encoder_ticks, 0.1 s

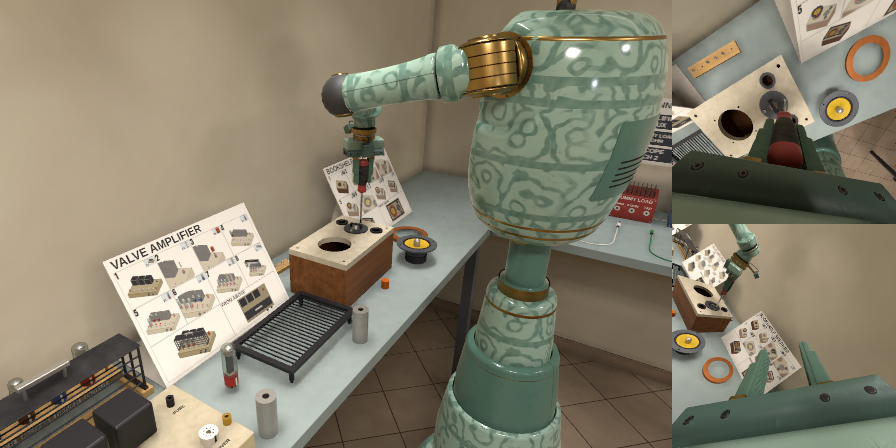R joints -15 52 27 102 -73 72 -145, 409 -390 478, 62 77 -16, 53 -26 81, 42. L joints 77 27 -96 84 105 -92 -116, 476 137 294, 1 1 -100, -38 -92 -1, 29. Torso joints 567. Base. Camera -531 1053 735, 71 -58 -40, -63 -78 0
1880,2636,2351,3208,1213,2871,400,42,2919,2360,959,3007,3244,1005,724,29,567,0,0,2048

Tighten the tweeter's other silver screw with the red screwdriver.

1881,2636,2350,3206,1213,2871,399,42,2902,2364,983,3012,3229,991,503,0,567,0,0,2048
